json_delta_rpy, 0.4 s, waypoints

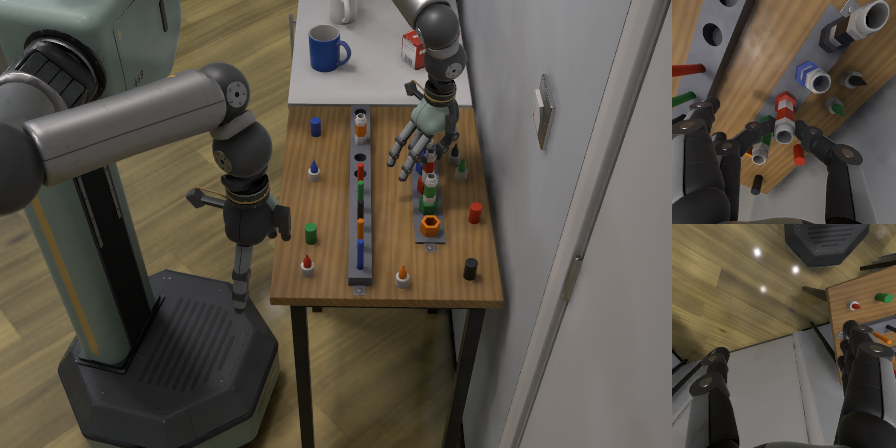R 418 -301 261, 0 0 -100, 0 100 0, 126, tips 0 -75 145, 23 74 147, 0 74 147, -23 74 147. L 610 186 103, -4 0 -100, 72 69 -3, 16, tips 0 18 144, 23 -78 145, 0 -15 146, -23 -78 146. Base. Camera 734 -1008 1156, -18 66 -73, 97 25 -1

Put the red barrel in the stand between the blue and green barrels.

{"right": {"position": {"x": 0.2, "y": 0.0, "z": -0.1}, "rotation": {"roll": 0.0, "pitch": -0.1, "yaw": 0.0}}, "left": {"position": {"x": 0.5, "y": 1.0, "z": -14.3}, "rotation": {"roll": 0.0, "pitch": -0.1, "yaw": 0.0}, "grip": 0.01, "thumb": {"thumb_x": 0.0, "thumb_y": -16.8, "thumb_z": -7.1}, "index": {"index_x": 0.0, "index_y": -0.8, "index_z": -0.2}, "middle": {"middle_x": 0.0, "middle_y": 25.2, "middle_z": -12.7}, "ring": {"ring_x": 0.0, "ring_y": 0.1, "ring_z": 0.1}}}
